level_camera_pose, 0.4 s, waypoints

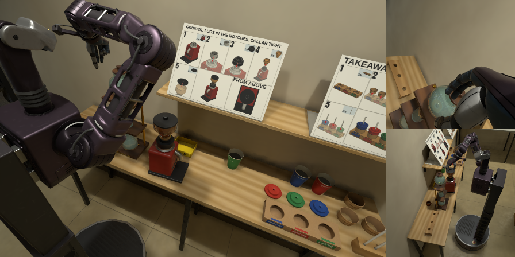R -321 322 725, 0 100 0, -13 0 99, 38, tips 12 14 105, 19 65 106, 5 65 106, -8 34 55, -18 33 50. Base. Camera 867, 6 64 77, 100 -10 0
R420580431500600500487500599038t500500500i500500500m500500500r500500500l500500500 B500500500

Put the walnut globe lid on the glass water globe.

done
